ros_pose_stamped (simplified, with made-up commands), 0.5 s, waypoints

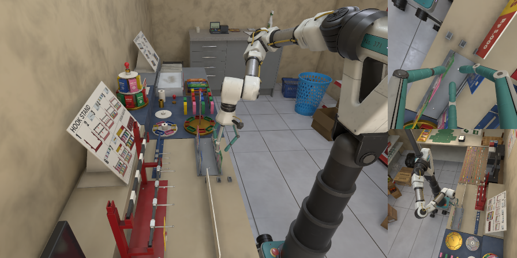R 366 -253 133, 7 0 -100, 100 0 7, 31, tips 0 -22 200, 19 11 200, -19 11 199. Base. Camera 531 526 760, -5 -83 -55, -100 6 0
pose: {position: {x: 0.3664, y: -0.2534, z: 0.1330}, orientation: {x: 0.708, y: 0.705, z: 0.027, w: 0.024}}
gripper: {position: 0.0314}
thumb: {thumb_x: 0.0000, thumb_y: -0.0221, thumb_z: 0.1996}
index: {index_x: 0.0193, index_y: 0.0113, index_z: 0.1995}
middle: {middle_x: -0.0188, middle_y: 0.0111, middle_z: 0.1993}
base: {forward: 0.0000, left: 0.0000, turn_left: 0.000}

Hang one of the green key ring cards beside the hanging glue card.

pose: {position: {x: 0.3619, y: -0.2603, z: 0.1196}, orientation: {x: 0.708, y: 0.705, z: 0.025, w: 0.024}}
gripper: {position: 0.0316}
thumb: {thumb_x: 0.0000, thumb_y: -0.0228, thumb_z: 0.1996}
index: {index_x: 0.0187, index_y: 0.0111, index_z: 0.1994}
middle: {middle_x: -0.0184, middle_y: 0.0112, middle_z: 0.1991}
base: {forward: 0.0004, left: 0.0000, turn_left: 0.000}
